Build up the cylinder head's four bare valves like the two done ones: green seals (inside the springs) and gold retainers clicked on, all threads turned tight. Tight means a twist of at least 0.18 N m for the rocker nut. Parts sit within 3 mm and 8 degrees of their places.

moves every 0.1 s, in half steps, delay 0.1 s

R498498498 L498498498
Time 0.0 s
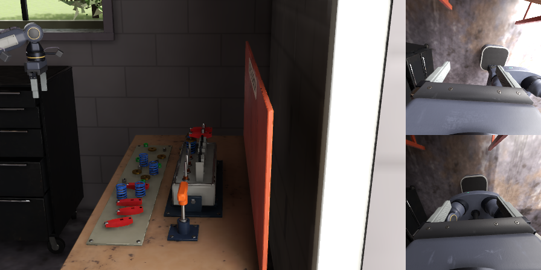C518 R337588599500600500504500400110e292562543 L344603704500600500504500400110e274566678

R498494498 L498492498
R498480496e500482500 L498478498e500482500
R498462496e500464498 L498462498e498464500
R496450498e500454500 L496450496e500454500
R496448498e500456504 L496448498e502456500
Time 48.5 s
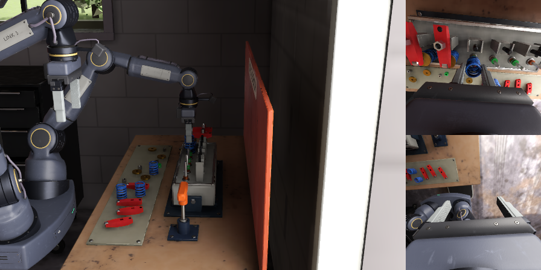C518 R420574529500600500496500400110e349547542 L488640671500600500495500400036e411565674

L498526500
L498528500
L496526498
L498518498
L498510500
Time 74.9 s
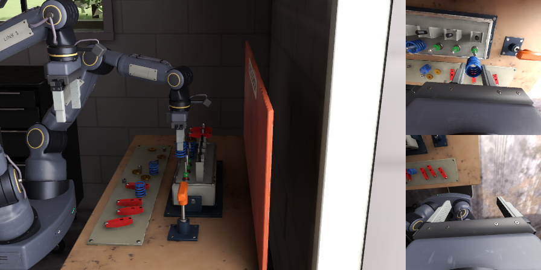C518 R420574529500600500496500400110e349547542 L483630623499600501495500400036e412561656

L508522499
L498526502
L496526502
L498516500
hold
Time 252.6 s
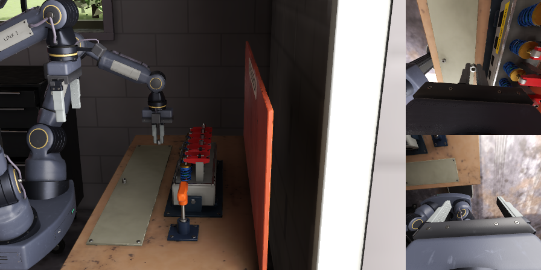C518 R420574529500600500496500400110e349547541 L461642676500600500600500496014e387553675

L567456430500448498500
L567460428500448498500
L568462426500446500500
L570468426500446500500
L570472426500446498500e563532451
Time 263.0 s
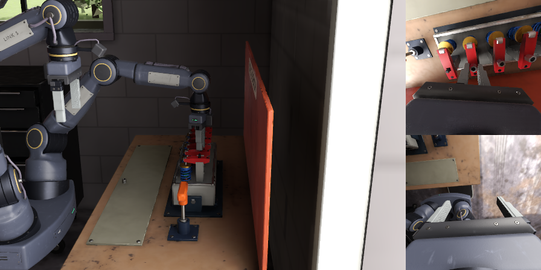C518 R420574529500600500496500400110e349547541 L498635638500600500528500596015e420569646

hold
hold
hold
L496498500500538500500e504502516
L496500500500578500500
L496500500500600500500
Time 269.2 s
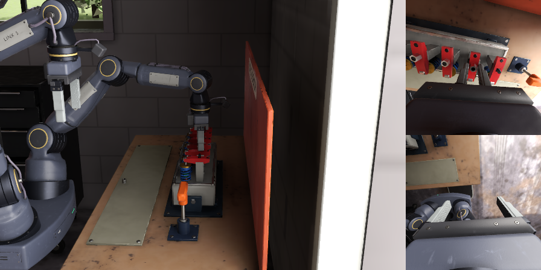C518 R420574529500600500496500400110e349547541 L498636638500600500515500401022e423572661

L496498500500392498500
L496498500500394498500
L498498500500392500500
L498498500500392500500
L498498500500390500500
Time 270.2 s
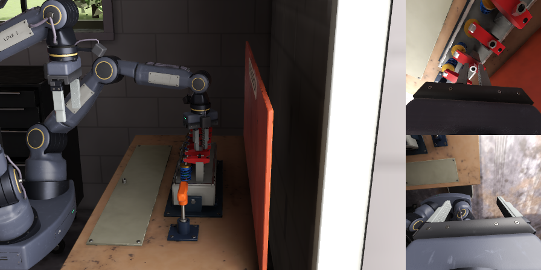C518 R420574529500600500496500400110e349547541 L498636638500600500584500553022e421569651

L498498500500398500500
L498498500500410500478
L498498502500444500500
L498500500500474500500
L498500500500492500500
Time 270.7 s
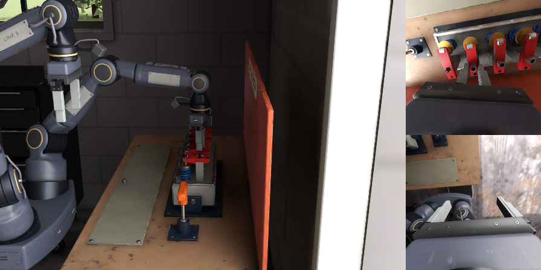C518 R420574529500600500496500400110e349547541 L498636638500600500527500596022e421569646

hold
hold
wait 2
L496498500500538500500
L496498500500578500500
L496500500500600500500
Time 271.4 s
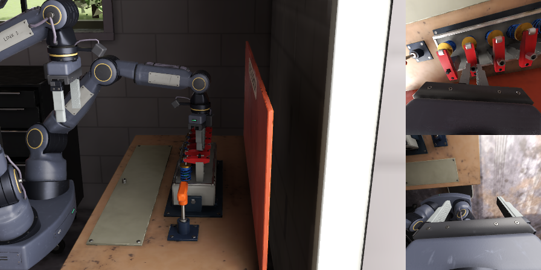C518 R420574529500600500496500400110e349547541 L498636638500600500542500591014e421569647

L496500500500606500500e505504526
L496500500500606500500
L496500500500608500500
L496500500500608500500
L498500500500608500500
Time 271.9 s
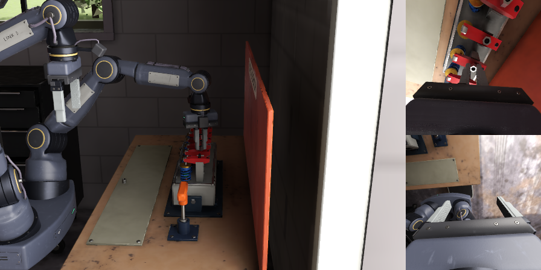C518 R420574529500600500496500400110e349547542 L498636638500600500599500517014e421569652

L498500500500610500500
L498500500500608500500
L498500500500608500500
L498500500500606500500
L498500500500608500500
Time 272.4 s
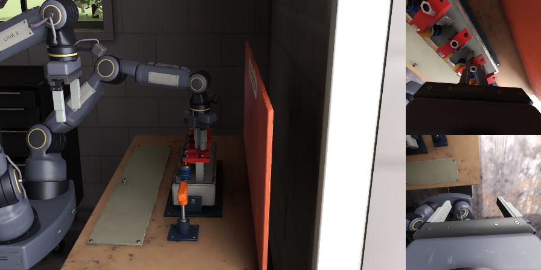C518 R420574529500600500496500400110e349547541 L498636638500600500567500426014e422570657

L498500500500608500500
L498500500500608500500
L498500500500608500500
L498500500500610500500
L498500500500608500500
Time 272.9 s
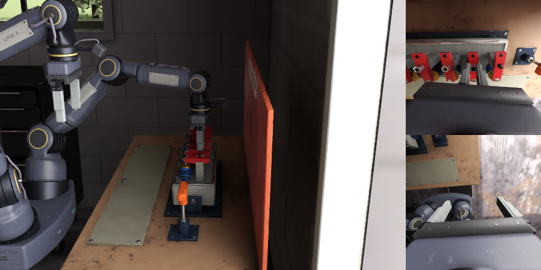C518 R420574529500600500496500400110e349547541 L498636638500600500475500403014e423572661

L498500500500608500500e508512519
L498500500500610500500
L498500500500608500500
L498500500500608500500
L498500500500610500500
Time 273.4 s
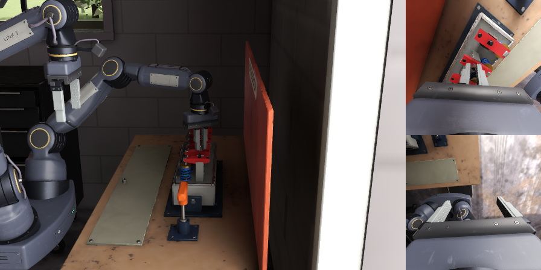C518 R420574529500600500496500400110e349547541 L498636638500600500405500468014e425575666

L498500500500608500500
L498500500500608500500
L498500500500608500500
L498500500500610500500
L496500500500608500500e508516515
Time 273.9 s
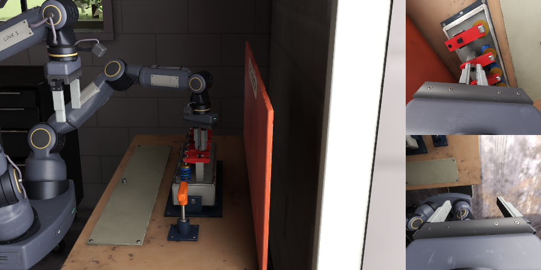C518 R420574529500600500496500400110e349547542 L498636638500600500421500562014e426577669

L496500500500608500500
L496500500500608500500
L496500500500600500500
L496500500500588500510
L496500500500560500508
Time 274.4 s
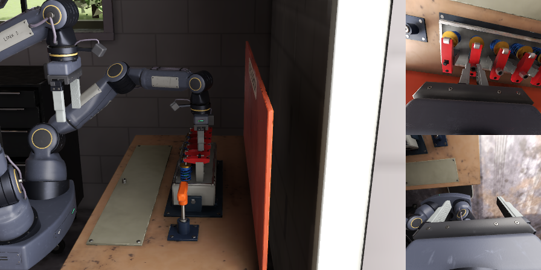C518 R420574529500600500496500400110e349547541 L498636638500600500505500600014e428580672

L496500500500528500500
hold
L498498500
hold
hold
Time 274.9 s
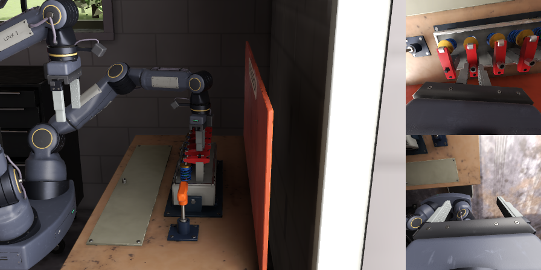C518 R420574529500600500496500400110e349547542 L498636638500600500525500597022e428581673

hold
hold
L498498500500462500500
L498498500500422500500
L498498498500400498500
L498498498500392498500
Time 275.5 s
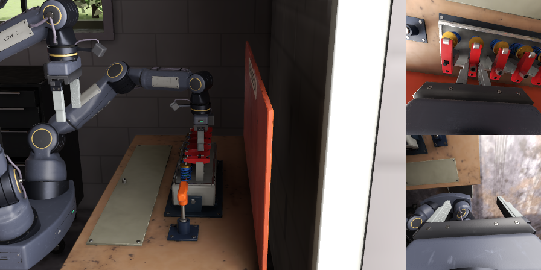C518 R420574529500600500496500400110e349547541 L498636638500600500488500599022e428580672

L496498500500390500500
L498498502500388500500e499494492
L498498500500386500500
L498500500500388500500
L496498500500390500500
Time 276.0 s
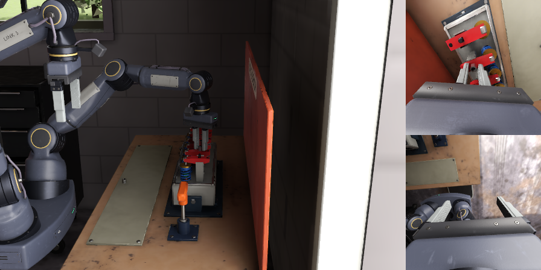C518 R420574529500600500496500400110e349546542 L498636638500600500409500542022e426577669

L496498500500388500500
L498498500500386500500
L498498500500386500500
L498498500500390500500
L498498500500388500500
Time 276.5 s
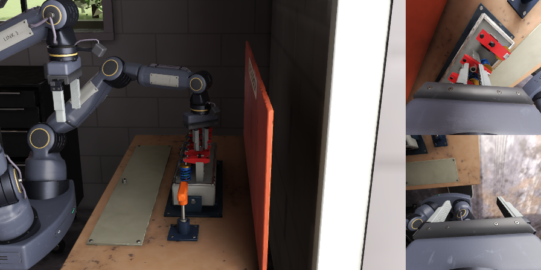C518 R420574529500600500496500400110e349546542 L498636638500600500417500444022e425574665

L498498500500386500500
L498498500500388500500
L498500500500388500500e497496488
L498498498500390500500
L496498500500386500500
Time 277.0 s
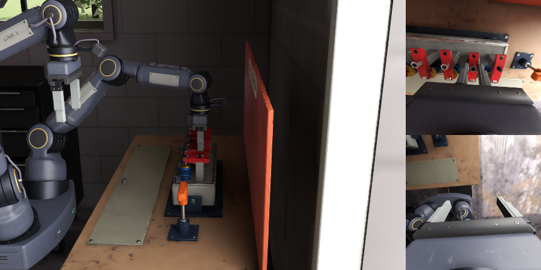C518 R420574529500600500496500400110e349546542 L498636638500600500504500400022e423572661

L496498500500386500500
L498500500500386500500
L498500500500390500500
L498498500500388500500
L498498500500390500500
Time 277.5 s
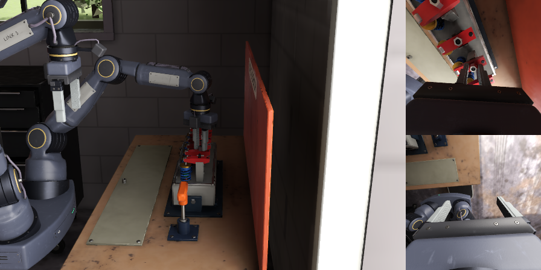C518 R420574529500600500496500400110e349546542 L498636638500600500588500452022e422570656

L498498502500396500500
L498498500500412500478
L496498500502442500500
L496500500502474498500
hold
